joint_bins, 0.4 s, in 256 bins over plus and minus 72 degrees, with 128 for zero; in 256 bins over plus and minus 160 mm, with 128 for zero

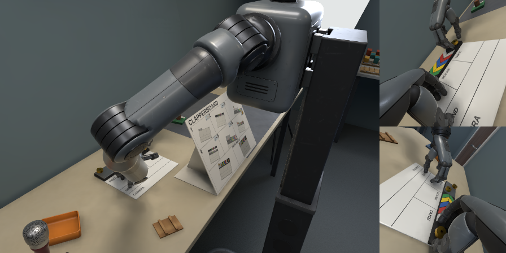R joints 59 32 -107 59 -26 21 90, 532 -29 39, 0 -1 -100, 24 97 -1, 34, tips 17 22 124, 26 72 125, 6 72 124, -13 40 66. L joints 33 58 -90 93 -13 -19 84, 458 170 20, 0 0 -100, -85 53 0, 37, tips 17 -20 123, 26 -73 125, 6 -73 124, -13 -40 66. Torso joints 854. Base. Camera -115 779 711, 41 -77 -49, -87 -49 4

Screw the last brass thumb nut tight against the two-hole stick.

128 104 127 81 129 181 85 90 128 128 128 128 128 128 128 128 128 128 128 128 128 128 128 129 128 127 128 56 128 128 128 128 128 128 128 128 128 128 128 128 128 128 128 128
